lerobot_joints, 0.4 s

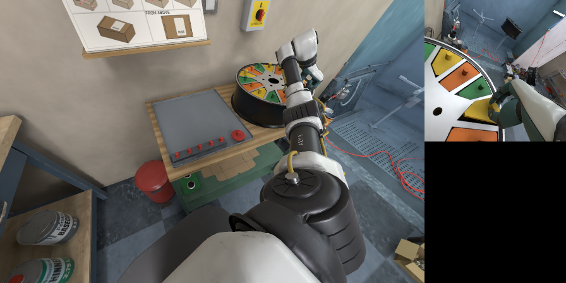R joints 47 65 51 6 -108 82, 278 -798 998, 0 0 -100, -66 -75 0, 9, tips 15 35 124, 23 60 125, 6 59 125, -10 40 62, -20 38 55. Torso joints 281. Base. Head -40 49. Camera 93 -56 1371, 44 -42 -80, -63 -77 5
{"j1.pos": 46.9, "j2.pos": 64.7, "j3.pos": 51.3, "j4.pos": 6.3, "j5.pos": -107.5, "j6.pos": 82.4, "grip.pos": 10, "thumb_x.pos": 15.3, "thumb_y.pos": 35.2, "thumb_z.pos": 124.2, "index_x.pos": 23.2, "index_y.pos": 60.0, "index_z.pos": 125.4, "middle_x.pos": 6.3, "middle_y.pos": 59.2, "middle_z.pos": 125.4, "ring_x.pos": -9.8, "ring_y.pos": 40.1, "ring_z.pos": 61.6, "little_x.pos": -20.4, "little_y.pos": 38.1, "little_z.pos": 54.8, "t1.pos": 280.8, "forward.pos": 0.0, "left.pos": 0.0, "turn_left.pos": 0.0, "pan.pos": -39.6, "tilt.pos": 48.7}

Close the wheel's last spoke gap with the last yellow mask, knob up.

{"j1.pos": 43.8, "j2.pos": 65.6, "j3.pos": 53.6, "j4.pos": 9.4, "j5.pos": -107.5, "j6.pos": 83.1, "grip.pos": 0, "thumb_x.pos": 15.9, "thumb_y.pos": 42.7, "thumb_z.pos": 122.1, "index_x.pos": 22.5, "index_y.pos": 56.2, "index_z.pos": 124.3, "middle_x.pos": 6.2, "middle_y.pos": 54.3, "middle_z.pos": 123.5, "ring_x.pos": -10.0, "ring_y.pos": 40.4, "ring_z.pos": 61.6, "little_x.pos": -19.8, "little_y.pos": 38.0, "little_z.pos": 54.6, "t1.pos": 280.8, "forward.pos": 0.0, "left.pos": 0.0, "turn_left.pos": 0.0, "pan.pos": -39.5, "tilt.pos": 48.7}
